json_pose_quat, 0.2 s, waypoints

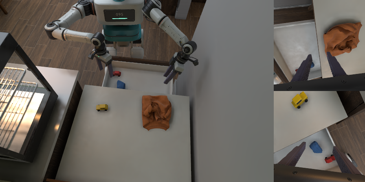R 469 -99 835, 15 5 -99, -68 -72 -14, 93. L 562 288 881, 12 -35 -93, 98 -11 17, 50. Base. Camera 1189 69 1829, -49 3 -87, 3 100 1
{"right": {"position": [0.469, -0.099, 0.835], "rotation": [0.051, -0.926, 0.368, -0.060], "gripper": 0.093}, "left": {"position": [0.562, 0.288, 0.881], "rotation": [0.176, 0.742, 0.643, -0.069], "gripper": 0.050}, "base": [0.000, 0.000, 0.000]}

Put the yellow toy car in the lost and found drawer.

{"right": {"position": [0.528, -0.111, 0.835], "rotation": [0.045, -0.965, 0.239, -0.101], "gripper": 0.096}, "left": {"position": [0.562, 0.288, 0.880]}, "base": [0.001, 0.000, 0.000]}
